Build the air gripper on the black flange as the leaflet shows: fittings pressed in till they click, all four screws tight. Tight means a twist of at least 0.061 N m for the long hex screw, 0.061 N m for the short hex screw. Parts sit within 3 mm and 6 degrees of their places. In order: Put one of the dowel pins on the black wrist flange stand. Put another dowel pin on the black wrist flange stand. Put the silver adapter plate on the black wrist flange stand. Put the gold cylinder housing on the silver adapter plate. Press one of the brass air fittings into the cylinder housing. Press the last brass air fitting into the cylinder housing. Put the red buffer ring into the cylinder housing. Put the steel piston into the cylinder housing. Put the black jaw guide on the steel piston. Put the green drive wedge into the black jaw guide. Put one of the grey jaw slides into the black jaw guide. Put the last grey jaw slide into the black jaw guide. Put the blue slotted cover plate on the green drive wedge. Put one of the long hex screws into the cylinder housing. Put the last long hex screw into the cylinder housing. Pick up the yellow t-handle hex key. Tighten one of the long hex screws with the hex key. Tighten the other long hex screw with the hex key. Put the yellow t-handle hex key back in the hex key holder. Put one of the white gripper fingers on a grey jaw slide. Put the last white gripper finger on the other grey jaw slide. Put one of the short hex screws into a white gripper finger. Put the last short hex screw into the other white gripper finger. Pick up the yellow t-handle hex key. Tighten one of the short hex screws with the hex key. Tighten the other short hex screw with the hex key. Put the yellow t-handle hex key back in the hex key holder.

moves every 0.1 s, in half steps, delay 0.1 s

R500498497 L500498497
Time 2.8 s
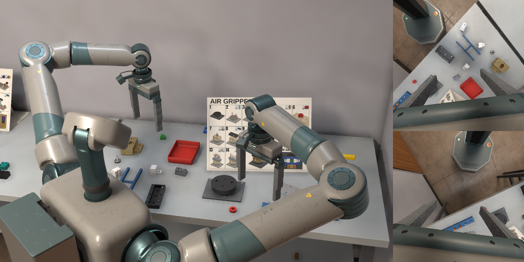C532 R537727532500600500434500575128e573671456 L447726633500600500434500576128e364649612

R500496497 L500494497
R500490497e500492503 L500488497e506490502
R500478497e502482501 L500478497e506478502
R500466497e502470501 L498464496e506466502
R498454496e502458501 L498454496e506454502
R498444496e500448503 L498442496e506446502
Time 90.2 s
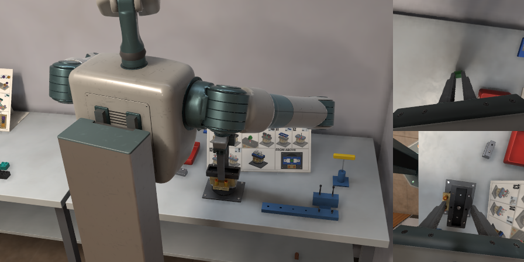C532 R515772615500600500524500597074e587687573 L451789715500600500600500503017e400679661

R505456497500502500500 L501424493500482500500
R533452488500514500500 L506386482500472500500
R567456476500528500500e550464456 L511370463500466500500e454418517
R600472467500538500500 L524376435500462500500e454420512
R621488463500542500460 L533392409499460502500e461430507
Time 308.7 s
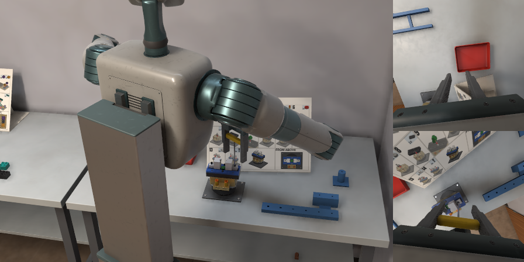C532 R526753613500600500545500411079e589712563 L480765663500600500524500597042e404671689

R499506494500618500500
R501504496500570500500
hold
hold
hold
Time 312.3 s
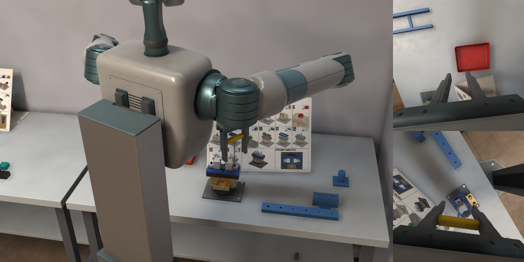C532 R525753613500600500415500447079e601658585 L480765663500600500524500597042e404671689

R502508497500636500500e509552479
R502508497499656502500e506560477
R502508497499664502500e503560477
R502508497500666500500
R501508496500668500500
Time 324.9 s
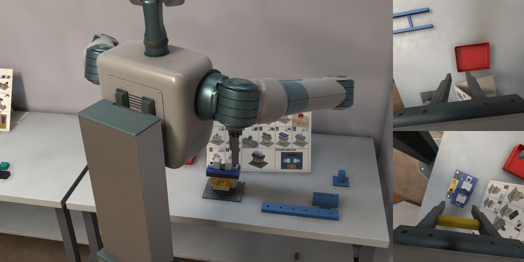C532 R525752613500600500476500597079e602671580 L480765663500600500524500597042e404671689

R502500494500336500500
R504498495500336500500
R504498495500336500500
R504498495500336500500
R504498495500336500500e491440521
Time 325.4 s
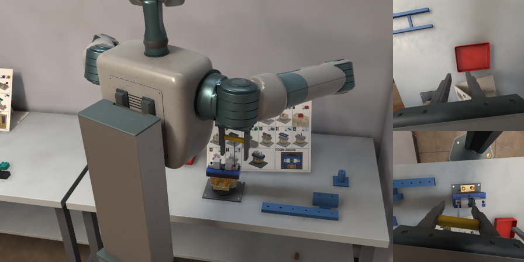C532 R525752612500600500402500521079e601660584 L480765663500600500524500597042e404671689

R502498497500336500500
R504500498501354498500
R501506498501400498500
R502508497501466498500
R500508497500546500500
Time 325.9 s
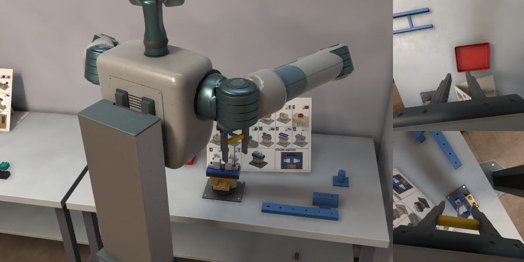C532 R526753612500600500419500441079e599652587 L480765663500600500524500597042e404671689

R498504496500606500500e510542485
R498502496500642500500
R497500498502656501500
R497500498502662501500e513558474
R497500498500664503500
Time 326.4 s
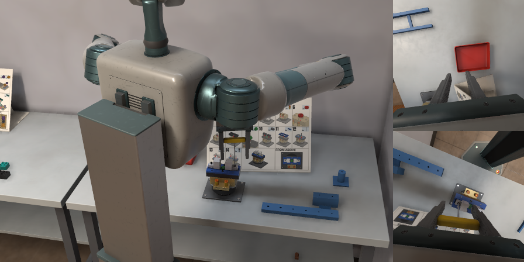C532 R525754612501600500403501523079e601661584 L480765663500600500524500597042e404671689

R497500498500664503500
R498500499502664501500
R497500500502664501500e501558476
R498500499500664500500
R500500500502664501500
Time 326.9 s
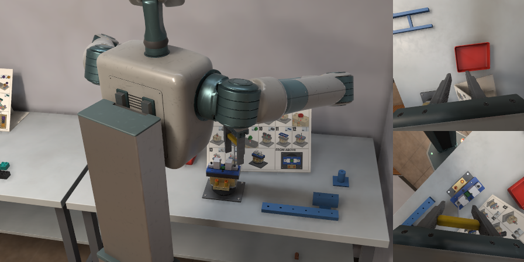C532 R525754613500600500478500598079e601673579 L480765663500600500524500597042e404671689

R500500500502662501500
R500500500502654501500e498544480
R500500500502648501500
R501500498500648500500e495538483
R501500498500654500500
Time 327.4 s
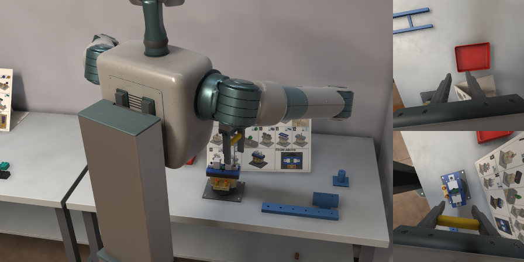C532 R525754613500600500575500567079e601683575 L480765663500600500524500597042e404671689

R504500498500658500500
R502500497502662501500
R502500497502664501500e488562470
R504500495502664501500
R504500495500664500500
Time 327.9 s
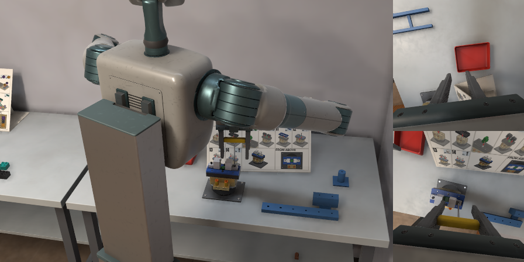C532 R526754613500600500593500464079e598694570 L480765663500600500524500597042e404671689

R502500494500664500500
R502500494500664500500
R499500494500658500500
R499500494500618500500
R499500494500570500500
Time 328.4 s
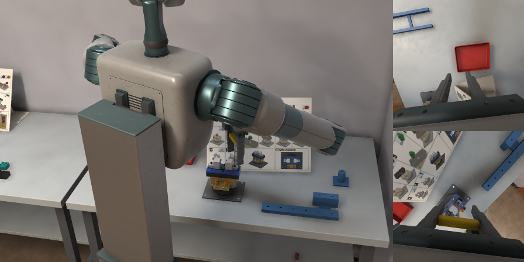C532 R526754613500600500513500401079e592708564 L480765663500600500524500597042e404671689

hold
hold
hold
hold
R500494497e508484506
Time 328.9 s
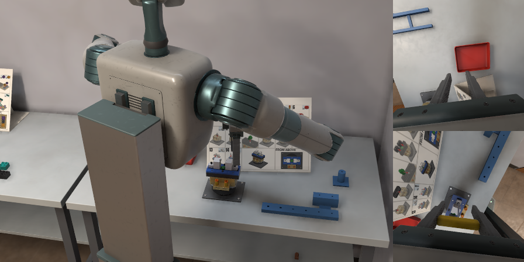C532 R526754613500600500500500400079e591709564 L480765663500600500524500597042e404671689

R500488497500494500500e519466515
R500486497500458500500e530442524
R501488498500416500500e535432527
R500494500500376500500
R500498500499354502500
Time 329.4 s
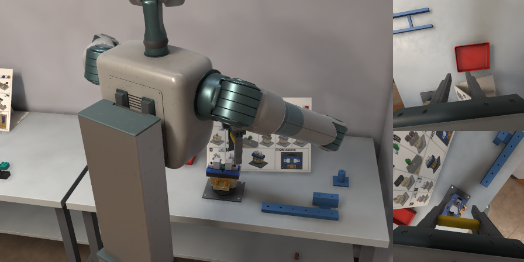C532 R526752613501600500535500406079e596700568 L480765663500600500524500597042e404671689

R498498499499344502500
R498498499500340500500
R498498499500338500500
R497498498500336500500e517434526
R497500498500336500500
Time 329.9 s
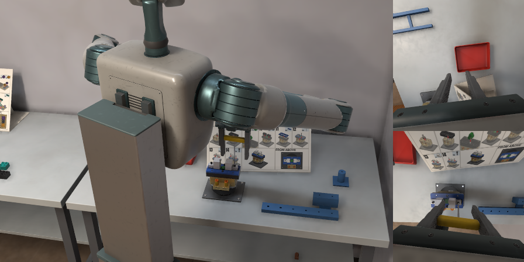C532 R525753613501600500599499488079e600688573 L480765663500600500524500597042e404671689

R498500496499338502500
R498502496499372502500
R500506497
R500508497500498500500
R501506498500570500500e497526488
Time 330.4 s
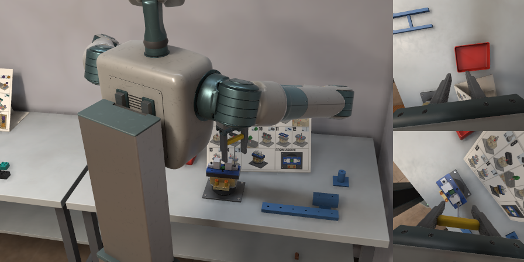C532 R525754613500600500581500558079e601680576 L480765663500600500524500597042e404671689

R502502497500622500500
R502502497502650501500
R504502495502660501500
R504502495500664500500
R504502495500664500500e481564472
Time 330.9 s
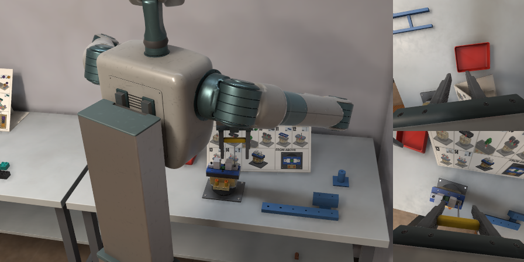C532 R526754613500600500595500469079e599691571 L480765663500600500524500597042e404671689

R502502494500666500500
R502502494500666500500
R501502493500664500500
R501502493500630500500
R499502494500582500500
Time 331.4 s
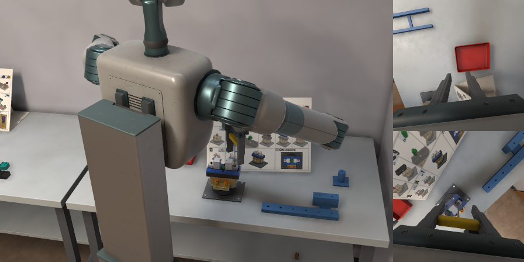C532 R526754613500600500517500401079e594704566 L480765663500600500524500597042e404671689

hold
hold
hold
hold
hold
R500500497500488500500e517472508
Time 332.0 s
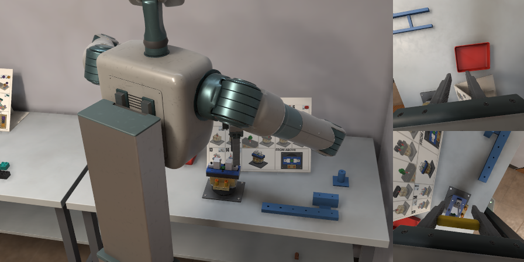C532 R526754613500600500501500400079e593706565 L480765663500600500524500597042e404671689

R500498497500476500500e526454515
R502498497499476502500
R505498497
hold
R504496495
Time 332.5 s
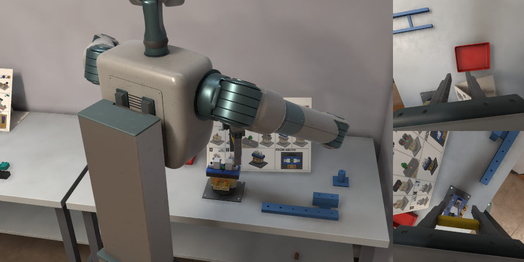C532 R526754613500600500511500401079e596700567 L480765663500600500524500597042e404671689

R502488497501498498500
R501474496e507480511
R500450497e517446526
R500430497500494500500e521428535
R497430498500462500500e521420537
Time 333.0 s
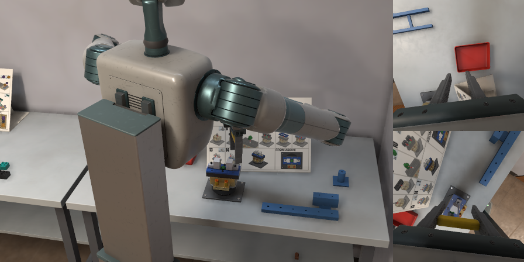C532 R527748613500600500513500401079e598694570 L480765663500600500524500597042e404671689

R494442498499424502500e525400540
R491456498499388502500e521398537
R490464500500366500500e516406535
R486470499500354500500
R482474501500348500500
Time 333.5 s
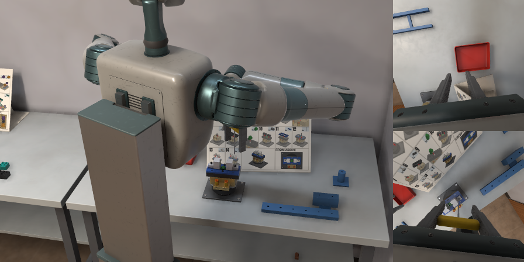C532 R525739613500600500567500426079e602676578 L480765663500600500524500597042e404671689

R478478503500346500500
R475482503500346500500
R472488503500346500500
R469494504499346502500e485458532
R469498504499346502500
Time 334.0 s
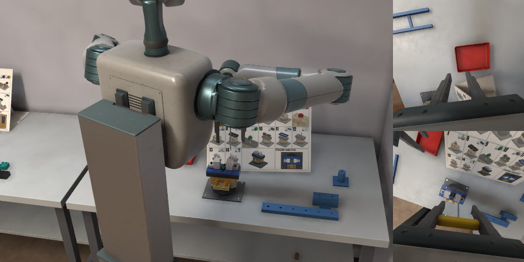C532 R520736614500600501598500521079e599667584 L480765663500600500524500597042e404671689

R471502505500346500500
R471502505500346500500
R471504505500346500500
R470504502500346500500e475466531
R470506502500346500500
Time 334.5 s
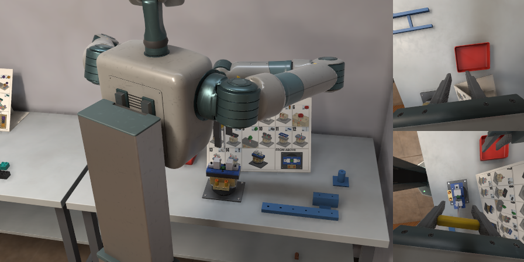C532 R515736616500600500530500595079e594661591 L480765663500600500524500597042e404671689

R472508503500346500500
R472510503500346500500
R475514503500346500500
R476516501500346500500
R479518501500346500500e477474523
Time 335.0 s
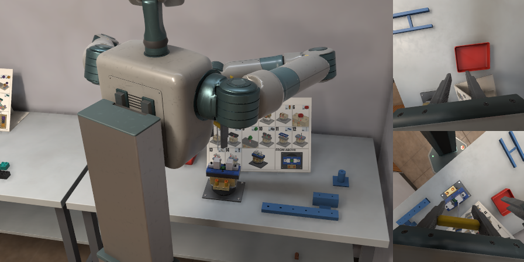C532 R508739617500600500424500566079e589656597 L480765663500600500524500597042e404671689

R480520502500346500500
R483522502500346500500
R486526499500346500500
R490526500500346500500
R493528499500346500500
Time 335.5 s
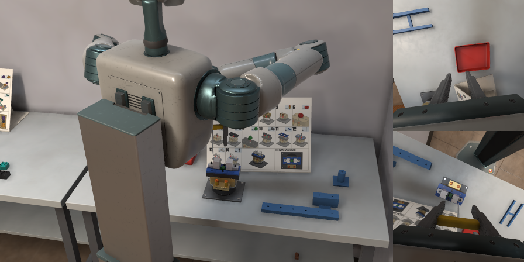C532 R505744617500600500403500477079e584652601 L480765663500600500524500597042e404671689

R496528499500352500500
R500526497502364501500
R500518497502402501500
hold
hold
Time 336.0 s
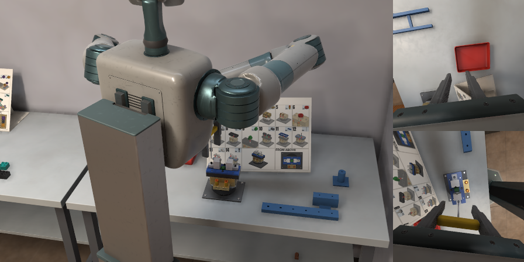C532 R505749618500600500457500410079e582649603 L480765663500600500524500597042e404671689

R501498496500492500500
hold
hold
R500498497
R500500497
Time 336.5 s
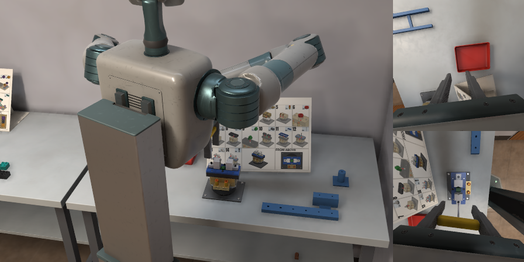C532 R505749618500600500463500407079e582649603 L480765663500600500524500597042e404671689

R500510497
R498520496
R501522496e496512502
R500518497501508498500
R500512497501548498500
R498508496500596500500
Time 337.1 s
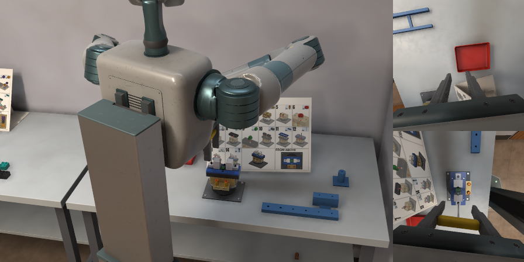C532 R504752618500600500461500408079e581652603 L480765663500600500524500597042e404671689

R499504494500634500500
R499504494502654501500
R498502496502660501500
R498502496502662501500
R498500496500662500500
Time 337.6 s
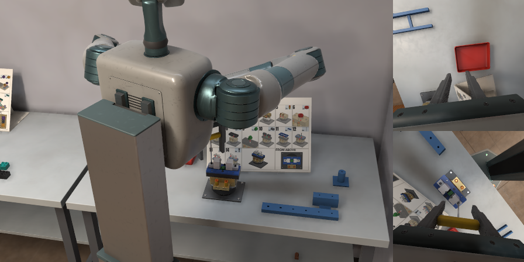C532 R504753617500600500401500486079e583662600 L480765663500600500524500597042e404671689

R497500498499662502500
R498502499500662503500
R498502499502662501500
R498502499502662501500
R498502499500662500500
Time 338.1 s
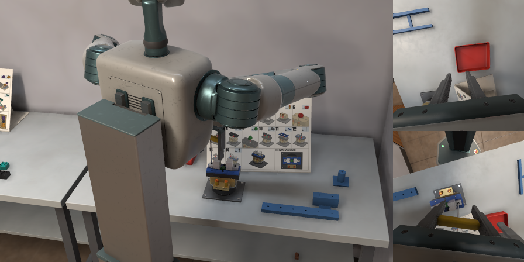C532 R504753618500600500435500576079e584675596 L480765663500600500524500597042e404671689

R500502500500662500500
R500502500502662501500
R501502498502662501500e495562471
R501502498502662501500
R501502498502662501500
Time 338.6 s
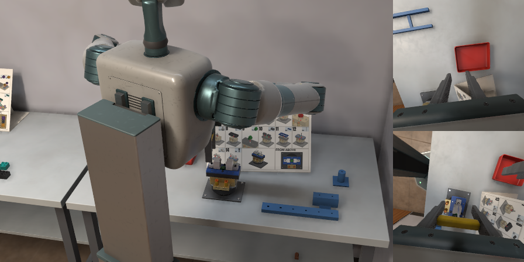C532 R504753618500600500548500588079e584688591 L480765663500600500524500597042e404671689

R501502498500662500500
R502502497500662500500
R502502497500662500500
R502502497502662501500
R504502495502662501500
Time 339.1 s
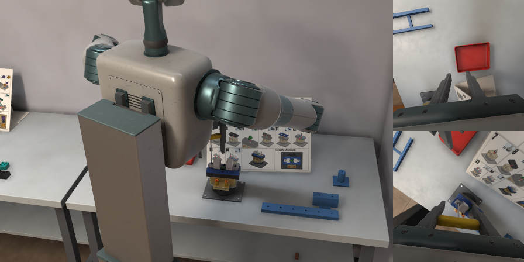C532 R504753619500600500600500507079e580702584 L480765663500600500524500597042e404671689

R504502495502662501500
R502502494500662500500
R502502494500660500500
R502502494500654500500e465552473
R502502494500614500500
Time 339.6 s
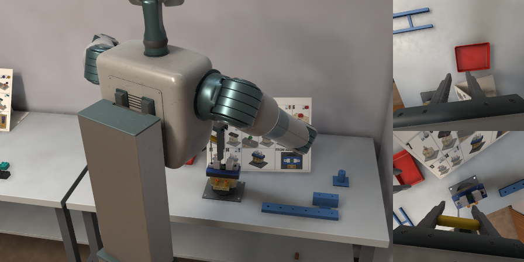C532 R505753618500600500551500414079e572716577 L480765663500600500524500597042e404671689

R501502496500566500500e495510493
R501502496500528500500
hold
hold
hold
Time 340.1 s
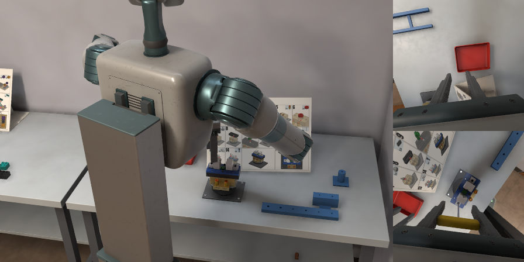C532 R505753618500600500514500401079e571717576 L480765663500600500524500597042e404671689

R500494497
R500488497500490500500e510482513
R498486499500448500500e524460524
R498488499500402500500
R498492499500364500500
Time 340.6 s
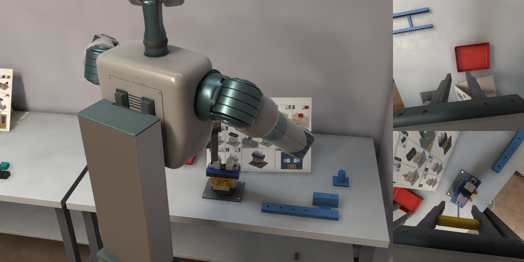C532 R505752618501600501534500406079e574713579 L480765663500600500524500597042e404671689

R498498499499346502500
R498498499499340502500
R498498499499338502500
R498498499500336500500
R498498496500336500500
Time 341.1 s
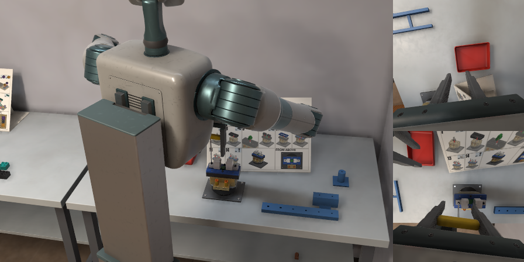C532 R504752619500600500599500486079e581698586 L480765663500600500524500597042e404671689

R498498496500336500500
R498498496499336502500
R498498496499336502500
R499498494500336500500
R499498494500336500500
